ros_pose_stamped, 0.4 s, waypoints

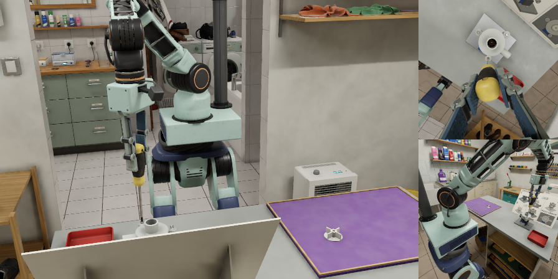R 545 -225 274, 0 0 -100, 79 -61 0, 31. Base. Camera 1452 -252 636, -92 20 -34, 22 97 -2
pose: {position: {x: 0.5454, y: -0.2254, z: 0.2737}, orientation: {x: 0.898, y: 0.440, z: 0.000, w: 0.001}}
gripper: {position: 0.0305}
base: {forward: 0.0000, left: 0.0000, turn_left: 0.000}

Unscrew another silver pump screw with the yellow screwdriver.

pose: {position: {x: 0.5466, y: -0.2257, z: 0.2717}, orientation: {x: 0.632, y: 0.775, z: -0.002, w: 0.000}}
gripper: {position: 0.0000}
base: {forward: -0.0001, left: 0.0000, turn_left: 0.000}
